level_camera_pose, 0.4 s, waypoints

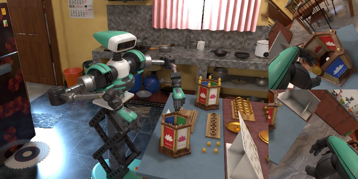R -30 700 1069, -1 100 0, 95 0 -30, 34, tips 15 22 124, 24 71 125, 6 71 125, -10 40 66, -21 39 60. L 270 777 1441, -1 100 -4, -11 4 99, 36, tips 15 -22 124, 23 -72 126, 6 -72 125, -10 -40 66, -21 -39 59. Base. Camera 1031, -1 40 92, 100 2 0
R493675517499600500595500470034t500500500i500500500m500500500r500500500l500500500 L568694610499600496489504599036t500500500i500500500m500500500r500500500l500500500 B500500500

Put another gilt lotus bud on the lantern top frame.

R493675517499600500595500470035l501500499 L566682613498600496500504600040t500503500i500498500m500498500r500500499
